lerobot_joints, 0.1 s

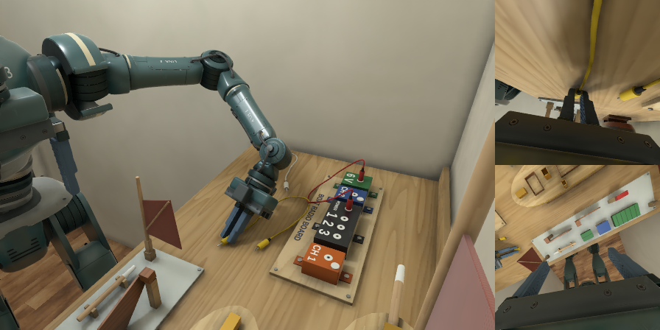R joints 109 18 -82 92 -71 103 -103, 415 -26 292, 0 0 -100, 0 -100 0, 110. L joints 78 74 -105 91 -44 62 -100, 401 313 16, -5 -70 -71, 100 -7 0, 12. Torso joints 409. Base. Camera 815 -73 516, -59 64 -49, 74 68 -1
{"right_j1.pos": 109.3, "right_j2.pos": 18.0, "right_j3.pos": -82.0, "right_j4.pos": 91.7, "right_j5.pos": -70.7, "right_j6.pos": 102.9, "right_j7.pos": -102.7, "right_grip.pos": 100, "left_j1.pos": 78.1, "left_j2.pos": 74.2, "left_j3.pos": -104.9, "left_j4.pos": 90.8, "left_j5.pos": -43.8, "left_j6.pos": 62.0, "left_j7.pos": -100.0, "left_grip.pos": 10, "t1.pos": 409.3, "forward.pos": 0.0, "left.pos": 0.0, "turn_left.pos": 0.0}

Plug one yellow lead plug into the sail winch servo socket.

{"right_j1.pos": 109.3, "right_j2.pos": 18.0, "right_j3.pos": -82.0, "right_j4.pos": 91.7, "right_j5.pos": -70.7, "right_j6.pos": 102.9, "right_j7.pos": -102.7, "right_grip.pos": 100, "left_j1.pos": 78.3, "left_j2.pos": 74.4, "left_j3.pos": -104.7, "left_j4.pos": 91.1, "left_j5.pos": -44.0, "left_j6.pos": 62.2, "left_j7.pos": -99.7, "left_grip.pos": 0, "t1.pos": 409.2, "forward.pos": 0.0, "left.pos": 0.0, "turn_left.pos": 0.0}
